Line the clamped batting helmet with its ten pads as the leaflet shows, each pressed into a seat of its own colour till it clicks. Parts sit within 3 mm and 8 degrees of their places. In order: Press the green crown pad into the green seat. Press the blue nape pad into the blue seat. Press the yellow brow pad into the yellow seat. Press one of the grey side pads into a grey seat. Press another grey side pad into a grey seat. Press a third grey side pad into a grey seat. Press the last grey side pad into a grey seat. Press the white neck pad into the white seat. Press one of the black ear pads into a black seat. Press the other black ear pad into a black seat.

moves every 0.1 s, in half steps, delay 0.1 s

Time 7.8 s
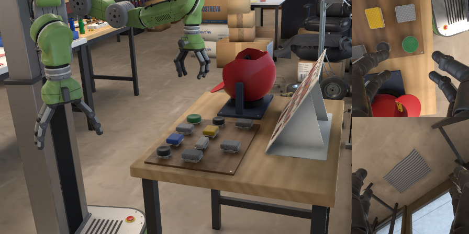C521 R429601493500600500588500547126t518426647i518574647m482574647r482426647e408559564 L511605634496600493415500553063t518540647i518460646m482460646r482540646e446551672

R497546504e499544503 L496546502e498544501
R496548505e500548500 L496548505e500548500
R497544504e500548500 L497546504e500546500
R499542503e502544499 L499544503e502544499
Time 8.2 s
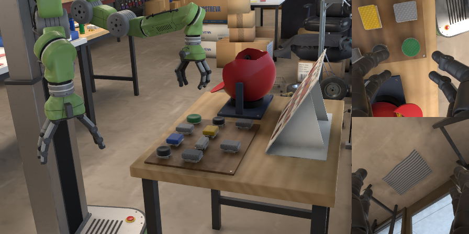C521 R429611492500600500588500547126t518426647i518574647m482574647r482426647e408568564 L512615633495600493415500553063t518540647i518460646m482460646r482540646e445561672

R501540502e502542499 L498542501e502544499
R501540502e500542500 L498540501e502542499
R498540501e500542500 L499540503e500542500
R496540502e500542500 L499540503e502542499
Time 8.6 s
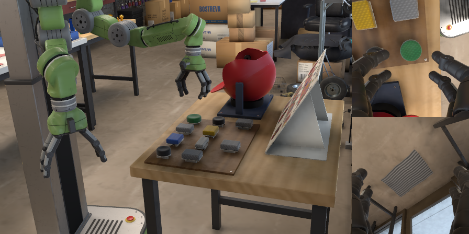C521 R429620492500600500588500547126t518426647i518574647m482574647r482426647e408578564 L512625633495600493415500553063t518540647i518460646m482460646r482540646e446570672

R497540504e500542500 L499542503e502542499
R499536503e500540500 L498536501e502540499
R499524503e501532497 L498524501e502534499
R498510501e501516497 L499510503e502518499
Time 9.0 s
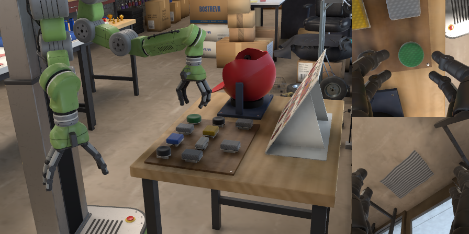C521 R429629493500600500588500547126t518426647i518574647m482574647r482426647e408587564 L512634634495600493415500552063t518540647i518460646m482460646r482540646e446579672

hold
hold
hold
R499498503
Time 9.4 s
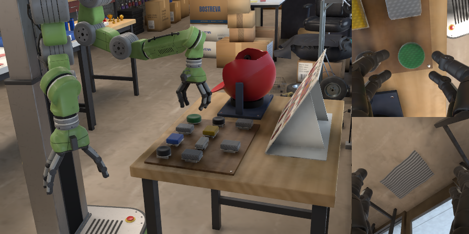C521 R429631492500600500588500547126t518426647i518574647m482574647r482426647e408589564 L512635634496600493415500552063t518540647i518460646m482460646r482540646e446582672

L498502501
L496516502
L497534504t500498500i500502500m500502500r500498500
L497546504t500497500i500504500m500504500r500496500
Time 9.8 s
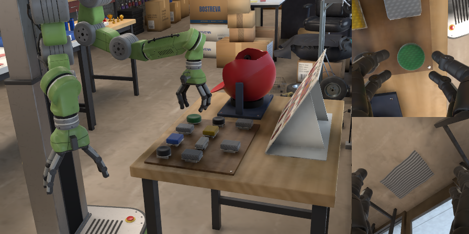C521 R429631492500600500588500547126t518426647i518574647m482574647r482426647e408589564 L511638634495600493415500553063t518540647i518460646m482460646r482540646e446582672

L497546504t500487498i500518497m500518497r500482497
L497538504t500496500i500503500m500503500r500497500
L499526503t500489499i500514498m500514498r500486498
L499514503t500504501i500494501m500494501r500506501
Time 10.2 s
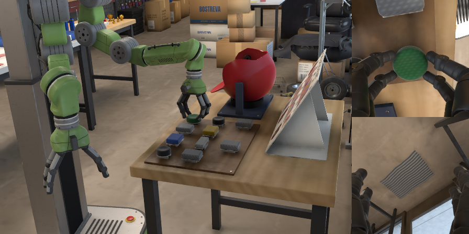C521 R429631492500600500588500547126t518426647i518574647m482574647r482426647e408589564 L511647634495600493415500553046t518532646i518470646m482470646r482530646e445586673

L498504501i500495501m500495501r500505501
Lt500506500i500492501m500492501r500507501
Lt500498501i500501501m500501501r500499501
Lt500490500i500507500m500507500r500493500
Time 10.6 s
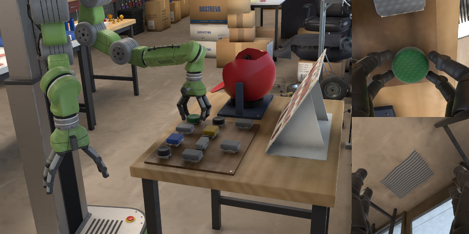C521 R429631492500600500588500547126t518426647i518574647m482574647r482426647e408589564 L511648634496600493415500552053t518535646i518465646m482465646r482535647e445587673

Lt500497500i500503500m500503500r500497500
Lt500488496i500518495m500519495r500481495
Lt500478492i500534487m500534487r500466487
Lt500468486i500544478m500545478r500455478
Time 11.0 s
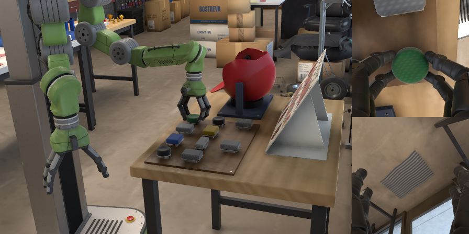C521 R429631492500600500588500547126t518426647i518574647m482574647r482426647e408589564 L511648634496600493415500552039t519528646i518472646m482472646r482528646e445587673

Lt500470487i500542479
Li500541480m500542480
hold
Lt499472488m500542479r500458479
hold
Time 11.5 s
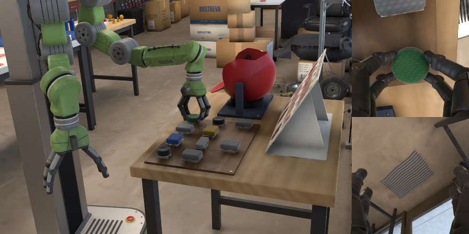C521 R429631492500600500588500547126t518426647i518574647m482574647r482426647e408589564 L511648634496600493415500552036t519526645i518474645m482473646r482527646e445587673

L499496503
L499480503
L498460505499502498500
L502436517501506493500
L506422533503510489500
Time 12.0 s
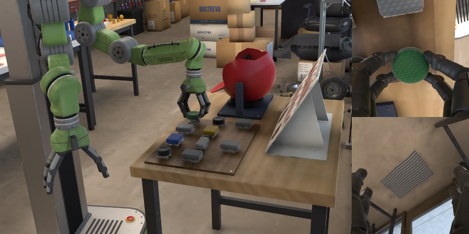C521 R429631492500600500588500547126t518426647i518574647m482574647r482426647e408589564 L511644634496600492415501553036t519526645i518474645m482473646r482527646e444585673

L514420552503514485500
L518424568506518481500
L522432576508518480500
L524438580506518481500
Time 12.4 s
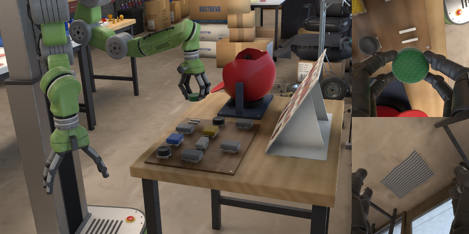C521 R429631492500600500588500547126t518426647i518574647m482574647r482426647e408589564 L514627644507600495422509561036t519526645i518474645m482473646r482527646e440582676

L530444582507520483500
L535448583507522483500e506504515
Re500502500 L542454584505522484500e519508515
L550460582506524486500
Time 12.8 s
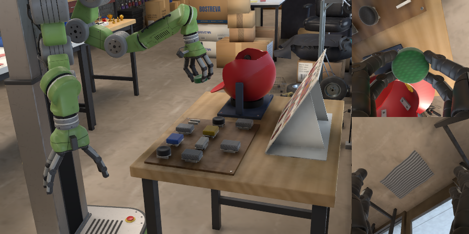C521 R429631492500600500588500547126t518426647i518574647m482574647r482426647e408589564 L522614662520598496434517573036t519526645i518474645m482473646r482527646e439582680

L562470576504526486500
L574482567501526486500
L583500551501528486500
L591514536500528487500
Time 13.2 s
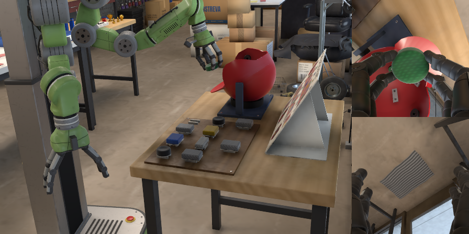C521 R429631493500600500588500547126t518426647i518574647m482574647r482426647e408589564 L536608678529595493451521585036t519526645i518474645m482473646r482527646e448582684

L595526518499526489500
L595534504498524488500
L590536495496524488500
L584536492496522488500
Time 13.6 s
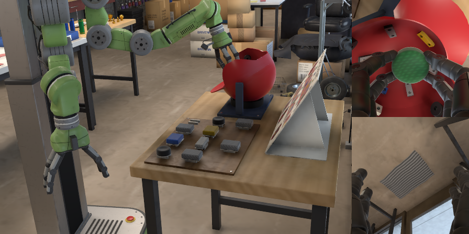C521 R429631493500600500588500547126t518426647i518574647m482574647r482426647e408589564 L557613682534593486471525592036t519526645i518474645m482473646r482527646e463582687

L567528490497516490500
L545518492498512492500t499472489i501541480m501542479r501458478
L522508495499506494500
hold
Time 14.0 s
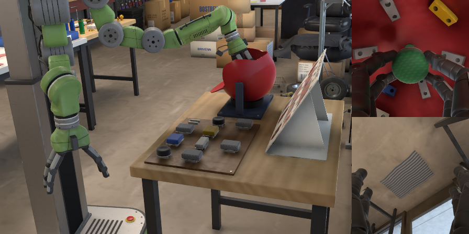C521 R429631493500600500588500547126t518426647i518574647m482574647r482426647e408589564 L572619681537591479485528595036t519526645i518474645m482473646r482527646e474580689

Li501541480m501542479r501458479
Li501541480m501542479r501458479
Li501541480m501542479r501458479
Li501541480m501542479r501458479
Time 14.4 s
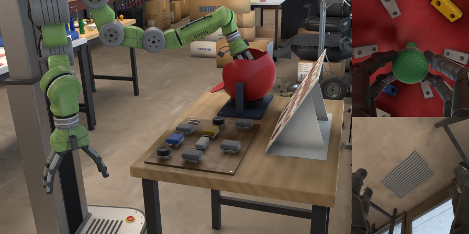C521 R429631493500600500588500547126t518426647i518574647m482574647r482426647e408589564 L573619680538590479486528595036t519526645i518474645m482473646r482527646e474581689

L500500500i501541480m501542479r501458479
L500500500i501541480m501542479r501458479
L499500498i501541480m501542479r501458479
Li501541480m501542479r501458479
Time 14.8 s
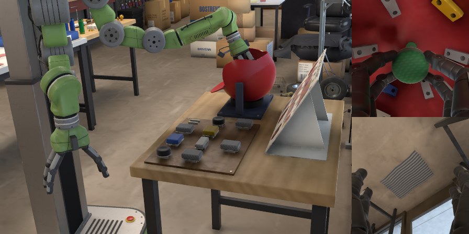C521 R429631493500600500588500547126t518426647i518574647m482574647r482426647e408589564 L573620680538590479486528595036t519526645i518474645m482473646r482527646e474581688

L498498501i501541480m501542479r501458478
Li502541480m502542479r502458478
L502506499i502541480m502542479r502458478
L507522496i502541480m502542479r502458479
L512538493499500498500i502541480m502542479r502458478
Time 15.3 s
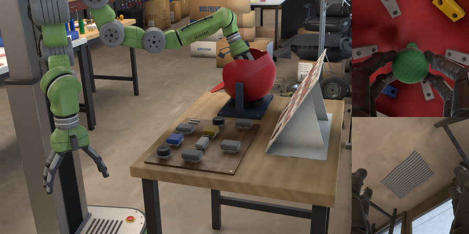C521 R429631493500600500588500547126t518426647i518574647m482574647r482426647e408589564 L573621680538590479486528595036t519526645i518474645m482473646r482527646e474581688

L518548491i502541480m502542479r502458478
L519552492501498497500i502541480m502542479r502458478
L519548492i502541480m502542479r502458478
L514540493i502541480m502542479r502458478
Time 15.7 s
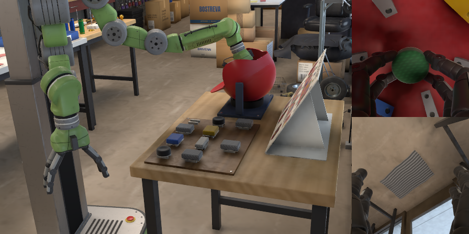C521 R429631493500600500588500547126t518426647i518574647m482574647r482426647e408589564 L578632678538590479486528595036t519526645i518474645m482473646r482527646e476582688

L511526494i502541480m502542479r502458478
L505516497i502541480m502542479r502458478
Li502541480m502542479r502458478
Li502541480m502542479r502458478
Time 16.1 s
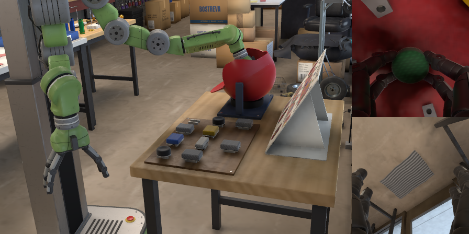C521 R429631493500600500588500547126t518426647i518574647m482574647r482426647e408589564 L580638677539590479486528595036t519526645i518474645m482473646r482527646e478583687

L498498501i502541480m502542479r502458478
Li502541480m502542479r502458478
Li502541480m502542479r502458478
Li502541480m502542479r502458478
L499498503i502541480m502542479r502458478
Li502541480m502542479r502458478
Li502541480m502542479r502458478
Li502541480m502542479r502458478
